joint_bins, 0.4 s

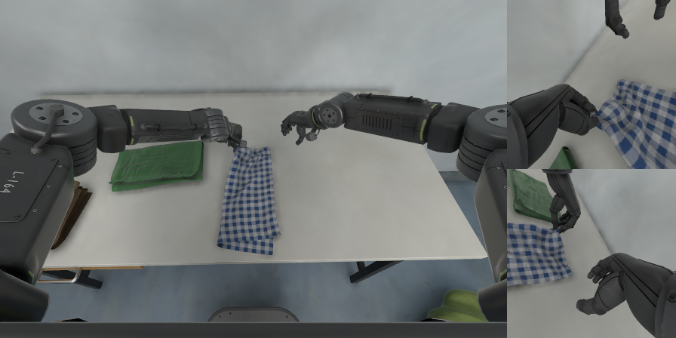R joints 83 33 -110 73 94 -24 -4, 635 -123 917, 5 5 -100, 74 67 7, 40, tips 13 13 105, 18 65 105, 3 66 106, -10 66 102, -24 67 92. L joints 82 21 -114 73 53 -36 61, 626 58 882, 0 0 -100, -95 32 0, 0, tips 13 -37 103, 18 -48 106, 3 -45 104, -11 -40 102, -23 -42 92. Torso joints 793. Base. Head 0 54. Camera 128 -1 1453, 58 0 -81, 0 -100 0

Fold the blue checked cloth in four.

128 128 128 128 128 128 128 127 128 128 128 128 128 128 128 128 128 128 128 128 128 128 128 125 127 129 125 123 127 133 0 128 128 128 128 128 128 128 128 128 128 128 128 128 128 128 128 128 128 128 128 128
